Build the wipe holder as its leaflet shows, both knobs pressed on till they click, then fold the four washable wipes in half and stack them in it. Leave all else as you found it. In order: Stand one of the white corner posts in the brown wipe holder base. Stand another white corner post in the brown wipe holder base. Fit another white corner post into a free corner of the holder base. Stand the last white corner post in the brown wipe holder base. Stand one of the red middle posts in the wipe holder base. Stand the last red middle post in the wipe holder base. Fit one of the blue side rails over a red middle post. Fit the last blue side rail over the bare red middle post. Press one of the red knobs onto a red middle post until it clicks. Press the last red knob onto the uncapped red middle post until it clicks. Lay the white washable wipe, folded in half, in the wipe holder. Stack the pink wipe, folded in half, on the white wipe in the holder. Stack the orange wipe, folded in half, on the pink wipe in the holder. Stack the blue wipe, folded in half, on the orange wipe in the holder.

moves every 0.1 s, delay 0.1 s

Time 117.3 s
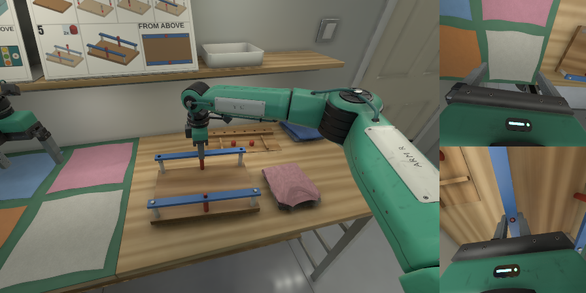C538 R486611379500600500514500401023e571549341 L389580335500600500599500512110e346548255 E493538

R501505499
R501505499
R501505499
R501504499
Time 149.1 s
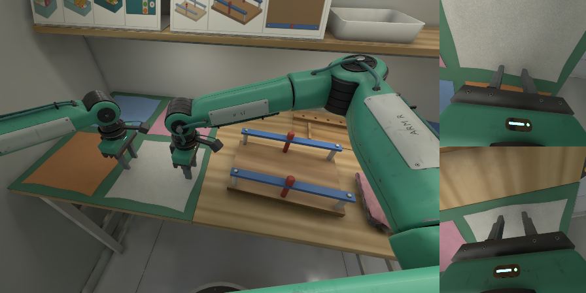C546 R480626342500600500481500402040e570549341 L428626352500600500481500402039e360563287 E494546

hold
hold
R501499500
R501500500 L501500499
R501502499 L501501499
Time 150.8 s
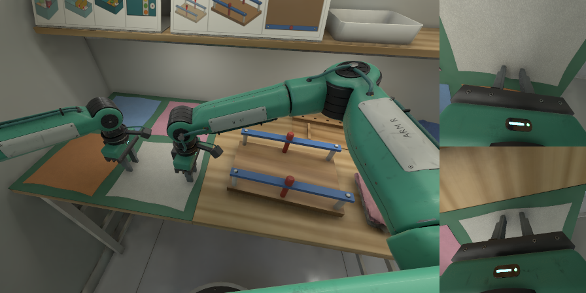C546 R480630342500600500482500402029e570552342 L428629352500600500481500402029e360564288 E494546

hold
R501502500500501500495 L500502499500500500495
hold
R501502500500500500494 L500502499499500500494
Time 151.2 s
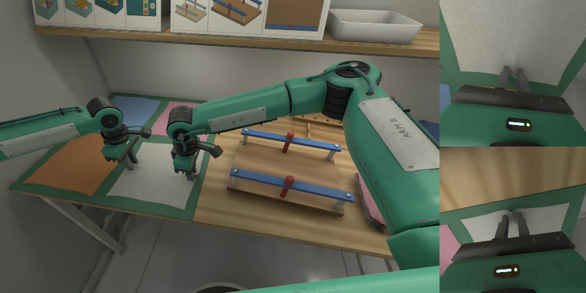C546 R480630342500600500481500402019e569552342 L428629352500600500481500402019e360564288 E494546

hold
R501503499500500500495 L500502499500500500496
R501502499
R502502498500500500497 L500502498500500501497
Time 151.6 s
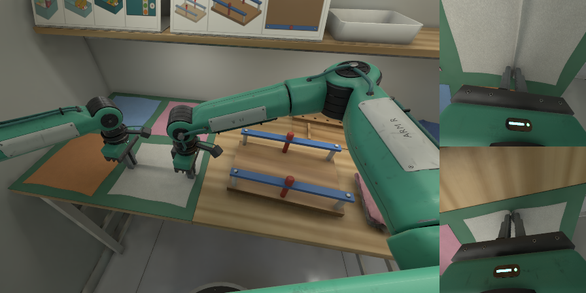C546 R479630342500600500481500402009e569552342 L428629352500600500481500402010e360564288 E494546

hold
R502502499500500500495 L500502499499500500495
hold
L500503499500500500500
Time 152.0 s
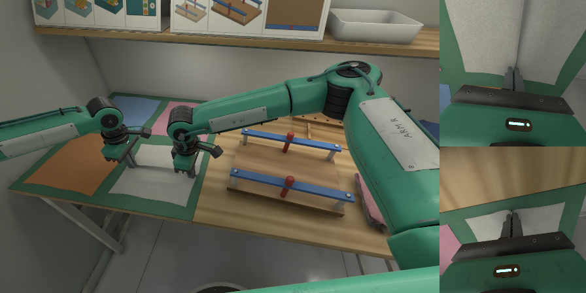C546 R479630342499600500481500402002e570552342 L428629352500600500481500402002e360564288 E494546

hold
L500502499
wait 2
R502495499 L500495499
R501487498 L500487499
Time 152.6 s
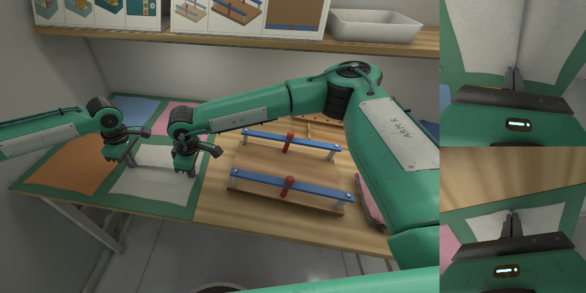C546 R479630342499600500481500402002e570552342 L428629352500600500481500402002e360564288 E494546

R501477498500500499500 L500476499
R501470498 L501469499500500501500
R502466499 L501466499
R502465499 L502465500
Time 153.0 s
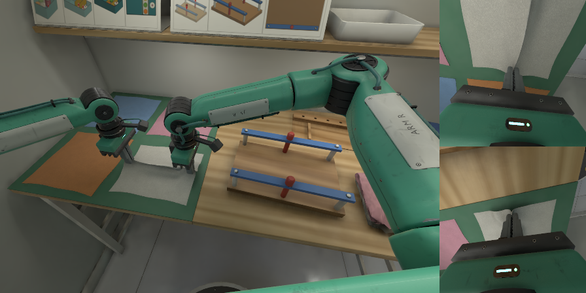C546 R480622342500600500481500402002e570547341 L428621352500600500481500402002e360561287 E494546

R503463500 L503463501
R503462502 L503461503e505484506
R506463504 L506462505e507482508
R508465506 L508465507
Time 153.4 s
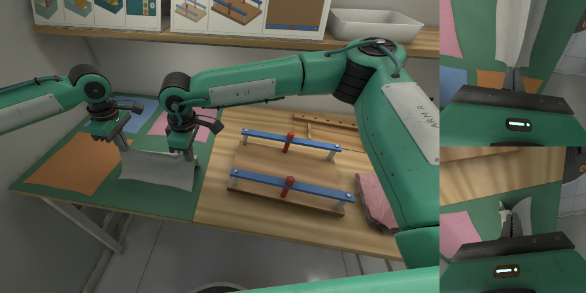C546 R480608342500600500481500402002e572540340 L428607352500600500481500402002e361556288 E494546

R511470508500501500500 L511471510500501500500
R513474511 L513475512
R516480514500501500500 L516480516500501500500
R519483517500502500500 L520482520500502500500
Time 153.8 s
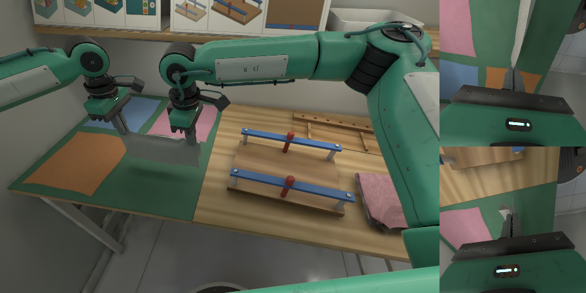C546 R484595346500600500480500402002e576534338 L432594357500600500480500402002e365550293 E494546

R522486518 L523486522
R523489518500502499500 L522489522500502501500
R519493516 L519493519
R515496513500501500500e509498498 L515495515501501500500e518495514
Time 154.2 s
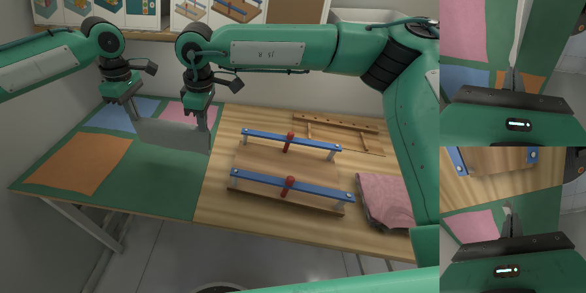C546 R491589353500600500478500402002e583532337 L440588365500600499478499403002e373547302 E494546

R509498507500501500500 L509498508501501500500
hold
hold
hold
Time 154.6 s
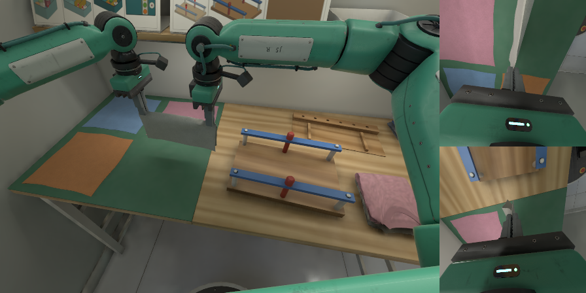C546 R495588357500600500477500403002e586532336 L444587370499600500476500403002e378545306 E494546

hold
hold
hold
hold
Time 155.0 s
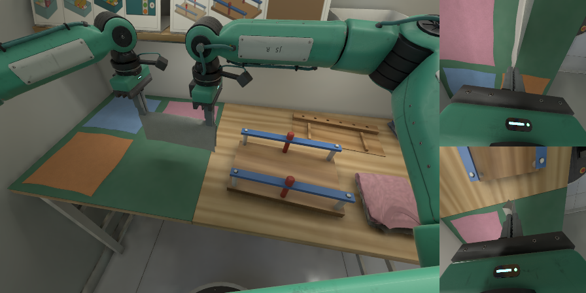C546 R495588357501600500477500403002e586532336 L444587370500600500477500403002e378546305 E494546

hold
hold
hold
hold
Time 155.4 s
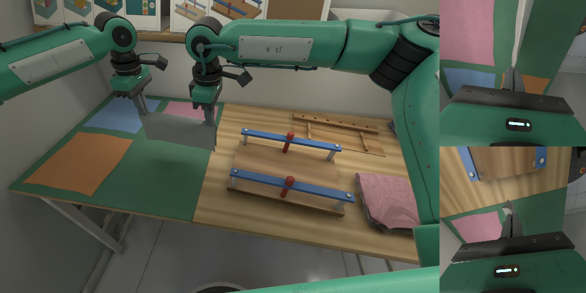C546 R495588357500600500477500403002e586532336 L444587370500600500477500403002e378546305 E494546

hold
hold
hold
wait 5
R509498497 L509498497
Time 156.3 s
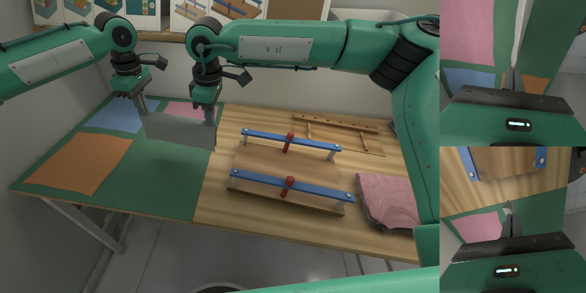C546 R495588357500600500477500403002e586532336 L444587370500600500477500403002e378546305 E494546

R518498494 L518497495
R529497492500501500500 L528496493500501500500
R535497491 L534496492
R539496490500501500500 L539497491500501500500
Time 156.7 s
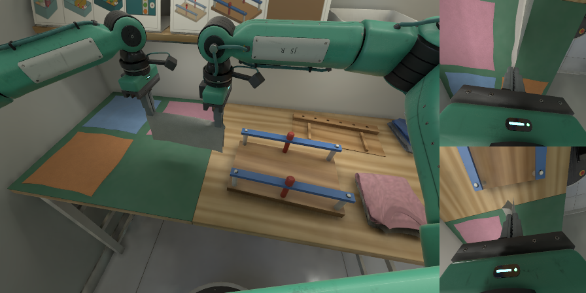C546 R504588355500600500476500403002e592532334 L452586368500600500476500403002e381545308 E494546

R541497490500501500500 L542497491e526495516
R543498490 L543497491e528494516
R543499490 L542498491e528496515
R543499490 L542499491e529499515
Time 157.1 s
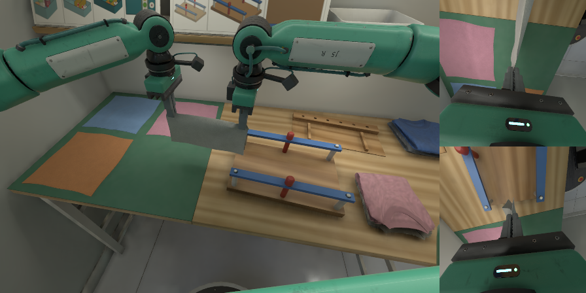C546 R520587352500600500475500403002e608533328 L469585365500600500475500403002e390543314 E494546

R542500491 L542500492e531500515
R543500491 L543500492e532499514
R543500492 L543500492e534498513
R543499492 L542499492e535498512
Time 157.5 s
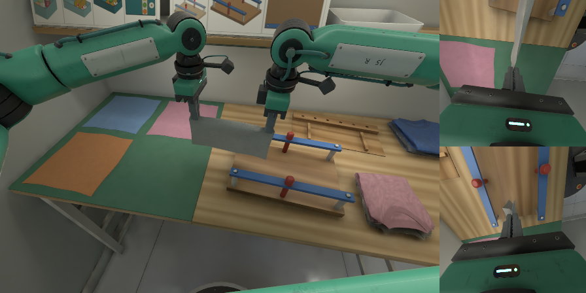C546 R538587348500600500475500403002e624535319 L487586362500600500475500403002e402542320 E494546

R542499493 L541500492e536498511
R542500494 L541500493
R542501494 L541500494
R542501495 L542501495
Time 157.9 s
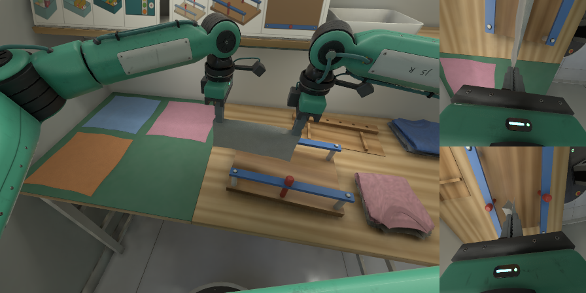C546 R556587346500600500475500403002e637539307 L505586359500600500475500403002e416541324 E494546

R543501496e524508469 L543502497
R544503498 L544504499
R543506501 L543506502e545503503
R535509507 L534509507e537503501
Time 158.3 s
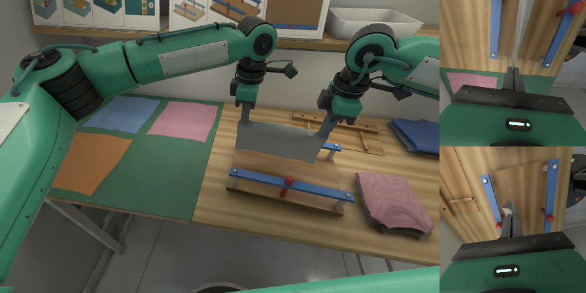C546 R574589346500600500475500403002e648543294 L523587359499600499475499403002e433542327 E494546

R525511512 L523511511
R514512514 L512513514
R507511513 L506512514
R503506508 L502507509
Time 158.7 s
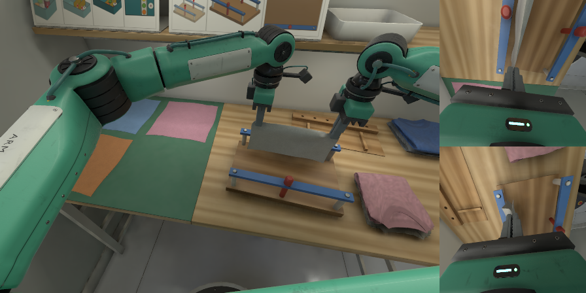C546 R583594351500600500475499403002e652547289 L532593364500600499475499403002e445544327 E494546

hold
hold
R499498499
hold
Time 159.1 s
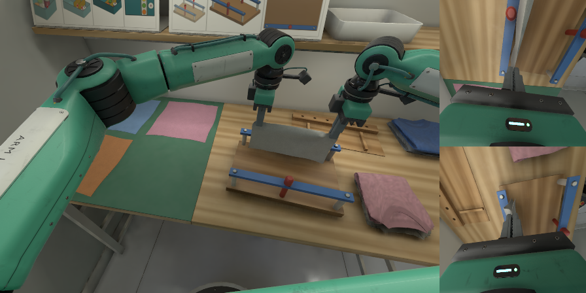C546 R584595352500600500475500403002e652548289 L533594365500600500475500403002e447545328 E494546

hold
hold
hold
hold
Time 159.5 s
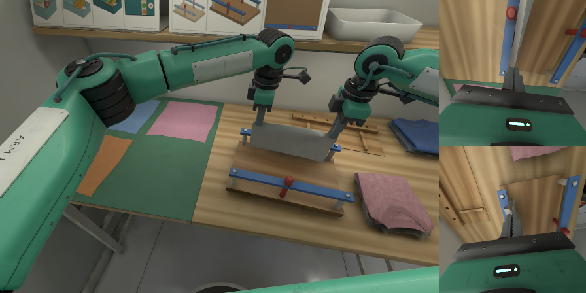C546 R584595352500600500475500403002e652548289 L533594365500600500475500403002e447545327 E494546

hold
hold
hold
hold
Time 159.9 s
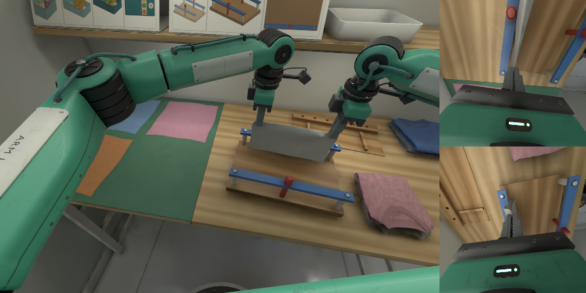C546 R584595352500600500475500403002e652548289 L533594365500600500475500403002e447545327 E494546

hold
hold
hold
hold
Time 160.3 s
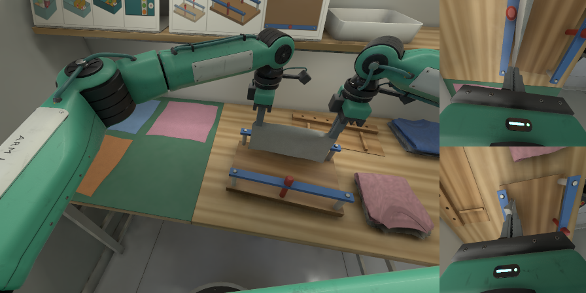C546 R584595352500600500475500403002e652548289 L533594365500600500475500403002e447545327 E494546

hold
hold
hold
hold
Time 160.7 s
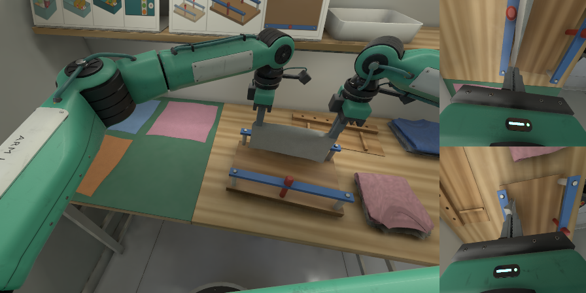C546 R584595352500600500475500403002e652548289 L533594365500600500475500403002e447545327 E494546

hold
hold
hold
hold
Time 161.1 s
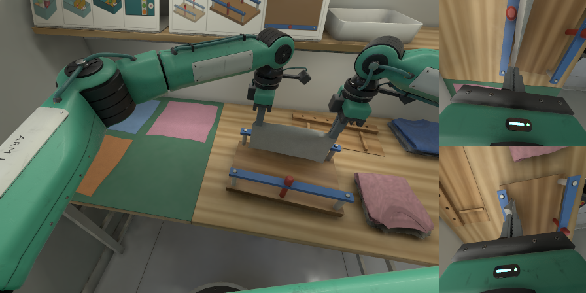C546 R584595352500600500475500403002e652548289 L533594365500600500475500403002e447545327 E494546

hold
R498502498 L497503499500501500500
R497505497500501499500 L496508498
R496508494 L495511494
R495509490 L495511490
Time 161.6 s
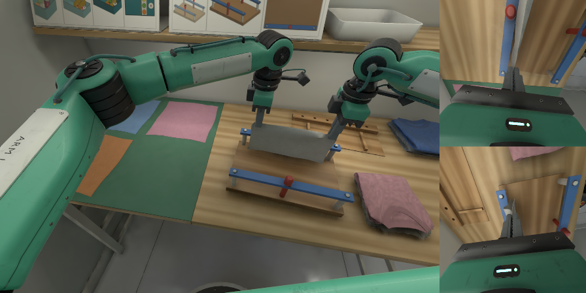C546 R583596352500600500475500403002e651548289 L532596365500600500475500403002e446546328 E494546

R495509485 L494509485
R495509482 L494508482
R495509481499500500500 L494509481499500500500
R495510481498500501500 L494510482498500501500e493504500
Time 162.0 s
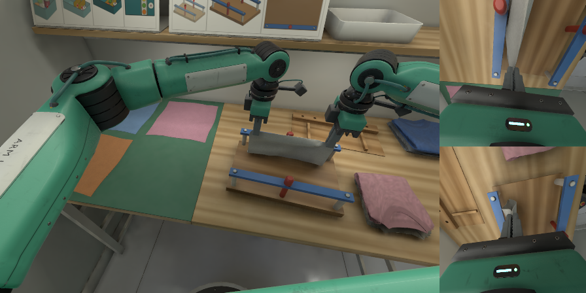C546 R582600347501600500474500403002e653550288 L530600360500600500475500403002e442548328 E494546

R495511483497500501500 L495511483497500501500e495504500
R495512483496500501500 L495512483496500501500
R495513484496500501500 L495514483496500501500
R495514484496500501500 L494514484496500501500
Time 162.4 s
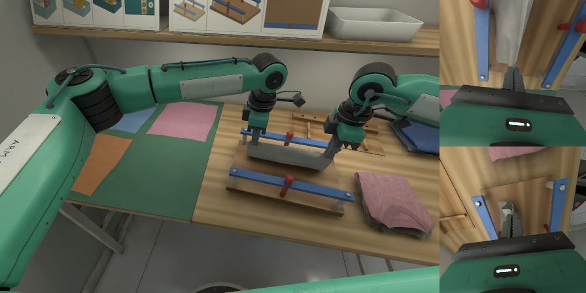C546 R580605340499600496475496403002e654551286 L529604353499600496475496403002e439550328 E494546

R496514484497500501500 L495513484496500501500
R496514484497500501500 L495513484496501501500
R495514484497500500500 L495514484497500501500
R495513485496500500500 L495514485497500501500
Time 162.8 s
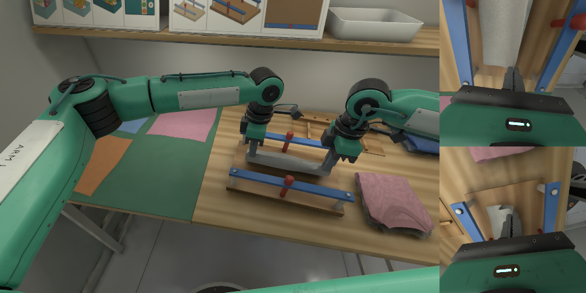C546 R578611334498600491475491404002e655553284 L527611347498600491475491404002e437554329 E494546

R495514486496500501500e500501500 L495515485497500501500
R496515486497501501500 L496515486497500501500
R497513487498500501500 L496514487497500501500e499506501
R497512488498500500500e502501499 L496512489497500501500e499506500
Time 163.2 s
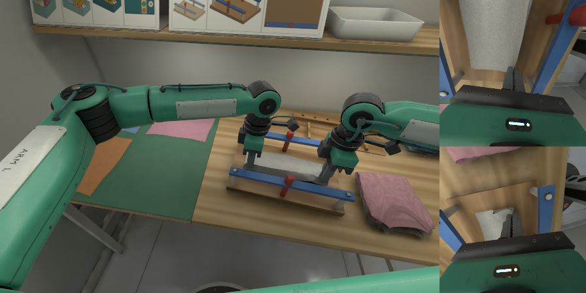C546 R577617328497599487475486404002e655554284 L526617341497599487475486404002e436558329 E494546

R497510491498500500500e501504501 L497510491
R498508493498500500500e501504500 L497508493
R499504496 L498505496499500500500
L499505498
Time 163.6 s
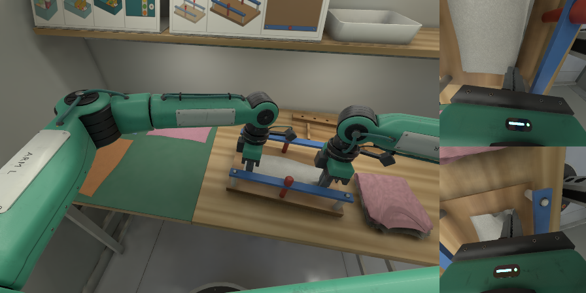C546 R576623325496599484475484405002e655556284 L525622338496599484475484405002e435561329 E494546

hold
hold
R499499499
hold
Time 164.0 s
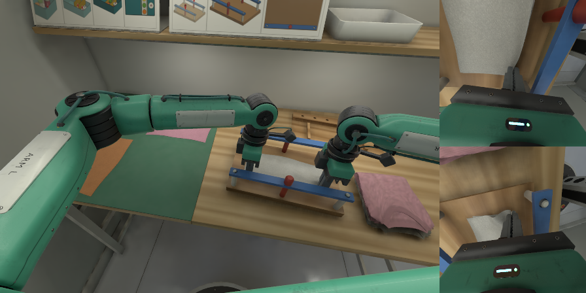C546 R576623324496599483475483405002e655556284 L525622338496598483475483405002e435562329 E494546

hold
hold
R500499499500500500518 L499499499500500500518
hold
hold
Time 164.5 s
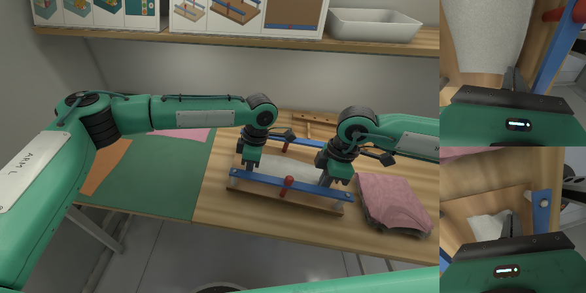C546 R576623324496599483475483405002e655556284 L525622338496599483475483405015e435562329 E494546

hold
hold
R499496500 L499496500
R499491501 L499491501
R500484502 L500483502
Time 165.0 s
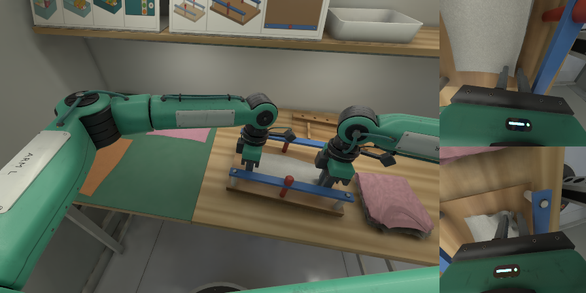C546 R576622324496599483475483405020e655556283 L525622338496598483475483405020e435561329 E494546

R500477503 L500477502
R500480502 L500480501
L500489500
hold
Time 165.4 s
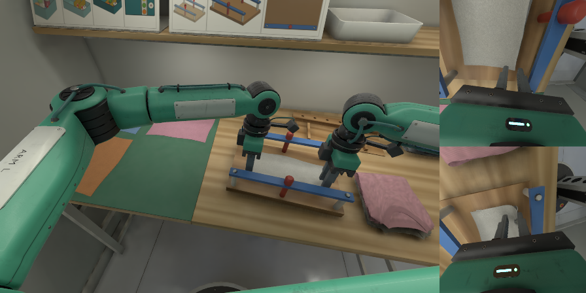C546 R576615326496599484475483405020e655554283 L525615339496599483475483405020e435558329 E494546

hold
R499499499
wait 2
R498499499 L498500499
R497499499 L497500499
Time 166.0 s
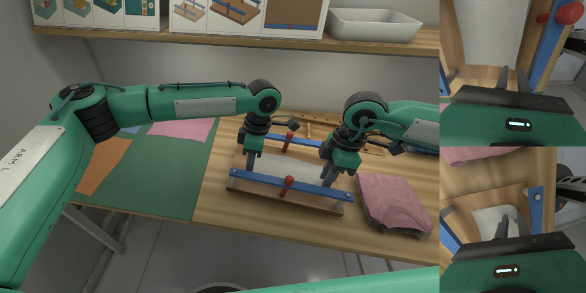C546 R576615326496599483475483405020e655554283 L525614339496598483475483405020e436558329 E494546

hold
hold
hold
R496493509502500500503 L496493508502500500503
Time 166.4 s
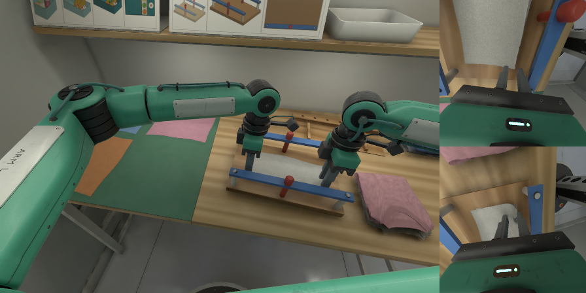C546 R575615326496599483475483405020e655554284 L524614339496598483475483405020e435558329 E494546

R492488518504500500505 L492488518504500499505
R484485524505500499500 L484485525505500498500
R478488524505500498503 L478487525505500498503e481490498
R468491522506500499500 L468491522506500499500e474490497
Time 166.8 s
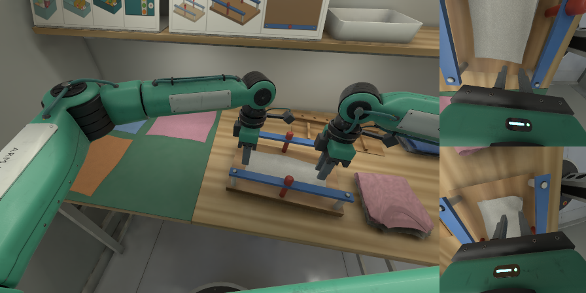C546 R572611332496599488475487404025e652553289 L521611345497599487475487404025e432556329 E494546

R461495518506500500500 L461496517507500500500e466495495
R454497516506500500500e471490539 L455498515506500500500e460497493
R451498516506500500505e467490540 L452498516505500500505e459496491
R450498516505500501500e464492539 L450499516504500501500
